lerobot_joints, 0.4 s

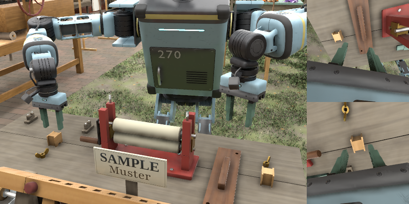R joints 113 73 -102 107 85 -76 42, 449 -417 76, 0 0 -100, -13 -99 0, 49. L joints 132 38 -108 95 -78 81 21, 535 207 194, 0 0 -100, -54 -84 0, 49. Torso joints 419. Base. Camera 1338 129 581, -90 -18 -39, -19 98 -1
{"right_j1.pos": 112.9, "right_j2.pos": 72.7, "right_j3.pos": -102.1, "right_j4.pos": 106.6, "right_j5.pos": 84.9, "right_j6.pos": -76.3, "right_j7.pos": 42.2, "right_grip.pos": 45, "left_j1.pos": 131.7, "left_j2.pos": 38.2, "left_j3.pos": -107.9, "left_j4.pos": 94.7, "left_j5.pos": -77.6, "left_j6.pos": 81.4, "left_j7.pos": 20.9, "left_grip.pos": 44, "t1.pos": 418.7, "forward.pos": 0.0, "left.pos": 0.0, "turn_left.pos": 0.0}

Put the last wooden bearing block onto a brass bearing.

{"right_j1.pos": 113.0, "right_j2.pos": 72.7, "right_j3.pos": -102.1, "right_j4.pos": 106.6, "right_j5.pos": 84.9, "right_j6.pos": -76.3, "right_j7.pos": 42.2, "right_grip.pos": 45, "left_j1.pos": 126.0, "left_j2.pos": 46.4, "left_j3.pos": -111.6, "left_j4.pos": 91.4, "left_j5.pos": -82.3, "left_j6.pos": 76.1, "left_j7.pos": 29.0, "left_grip.pos": 44, "t1.pos": 418.0, "forward.pos": 0.2, "left.pos": -0.1, "turn_left.pos": 0.0}
